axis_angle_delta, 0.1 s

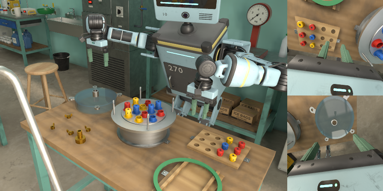R 443 -337 1096, 0 0 -100, 0 -100 0, 110. L 468 281 1010, -1 -2 -100, 1 -100 2, 37. Base. Camera 1315 649 1522, -71 -55 -43, -62 79 1

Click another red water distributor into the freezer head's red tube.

right position: 0.0 0.0 0.0; rotation: -0.69 0.72 0.02 0.1
left position: 0.3 4.4 -2.9; rotation: 0.86 -0.51 0.09 0.4
base: 0.0 0.0 0.0
